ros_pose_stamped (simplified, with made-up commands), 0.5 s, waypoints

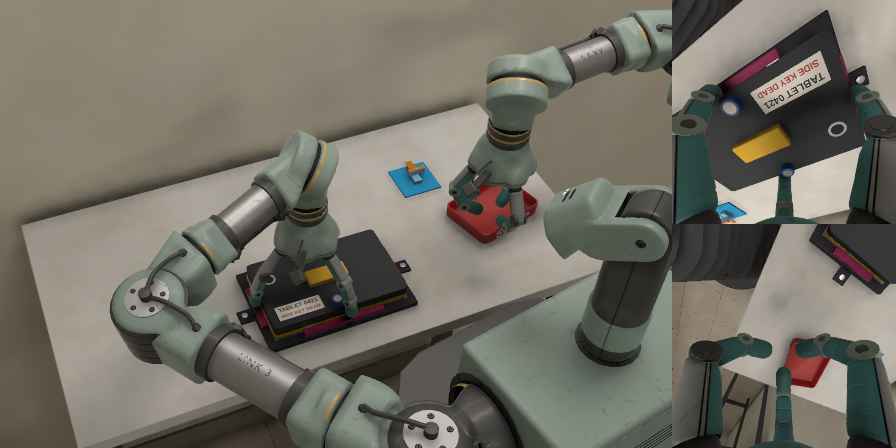R 367 -151 122, 0 0 -100, 99 -16 0, 30, tips 0 -23 133, 20 11 132, -20 11 132. L 459 116 36, 0 0 -100, 16 99 0, 142, tips 0 82 145, 71 -40 146, -72 -40 145. Base. Camera -311 568 1081, 58 -38 -72, -53 -85 1
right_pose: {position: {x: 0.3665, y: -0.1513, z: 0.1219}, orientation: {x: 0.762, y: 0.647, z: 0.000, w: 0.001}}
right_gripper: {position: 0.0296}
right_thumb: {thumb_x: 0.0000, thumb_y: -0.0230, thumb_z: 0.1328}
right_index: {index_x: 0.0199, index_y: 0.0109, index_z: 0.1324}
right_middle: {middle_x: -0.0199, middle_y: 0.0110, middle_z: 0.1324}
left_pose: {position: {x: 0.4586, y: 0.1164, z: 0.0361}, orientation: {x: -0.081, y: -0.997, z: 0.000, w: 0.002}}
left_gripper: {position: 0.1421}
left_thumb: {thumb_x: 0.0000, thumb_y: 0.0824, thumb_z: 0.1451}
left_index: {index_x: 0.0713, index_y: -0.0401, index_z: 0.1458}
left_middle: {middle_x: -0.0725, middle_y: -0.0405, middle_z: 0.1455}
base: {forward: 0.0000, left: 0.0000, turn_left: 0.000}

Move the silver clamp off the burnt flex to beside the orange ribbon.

right_pose: {position: {x: 0.3662, y: -0.1514, z: 0.1221}, orientation: {x: 0.763, y: 0.646, z: 0.000, w: 0.001}}
right_gripper: {position: 0.0300}
right_thumb: {thumb_x: 0.0000, thumb_y: -0.0230, thumb_z: 0.1329}
right_index: {index_x: 0.0201, index_y: 0.0113, index_z: 0.1322}
right_middle: {middle_x: -0.0201, middle_y: 0.0113, middle_z: 0.1322}
left_pose: {position: {x: 0.4581, y: 0.1157, z: 0.0402}, orientation: {x: -0.081, y: -0.997, z: 0.000, w: 0.002}}
left_gripper: {position: 0.1339}
left_thumb: {thumb_x: 0.0000, thumb_y: 0.0720, thumb_z: 0.1488}
left_index: {index_x: 0.0532, index_y: -0.0310, index_z: 0.1514}
left_middle: {middle_x: -0.0537, middle_y: -0.0311, middle_z: 0.1515}
base: {forward: -0.0001, left: 0.0001, turn_left: 0.000}
